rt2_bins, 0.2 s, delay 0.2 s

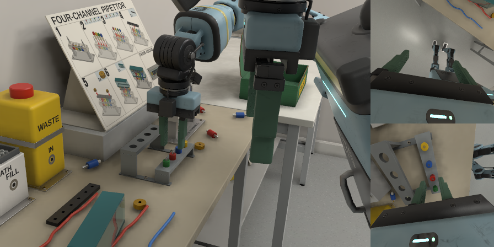R 439 -256 79, 0 -1 -100, -97 26 0, 32. L 291 222 326, 0 0 -100, 0 -100 0, 110. Base. Camera 330 660 502, 8 -92 -38, -99 -10 4

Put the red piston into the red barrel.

0 128 128 120 128 128 128 181 128 128 128 128 128 128 0 128 128 128
